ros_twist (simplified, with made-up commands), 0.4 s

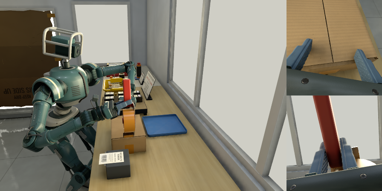R 606 -259 332, 79 51 34, 50 -86 10, 22. L 455 -13 119, 17 -78 -60, -98 -21 0, 78. Base. Camera 977 -1023 690, -34 87 -36, 93 36 -1

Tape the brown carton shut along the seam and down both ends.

right_twist: {linear: {x: -0.002, y: 0.003, z: -0.043}, angular: {x: 0.00, y: 0.00, z: 0.00}}
right_gripper: {position: 0.000}
left_twist: {linear: {x: 0.001, y: 0.000, z: 0.014}, angular: {x: 0.00, y: 0.00, z: 0.00}}
left_gripper: {position: 0.078}
cmd_vel: {linear: {x: 0.000, y: 0.000}, angular: {z: 0.000}}
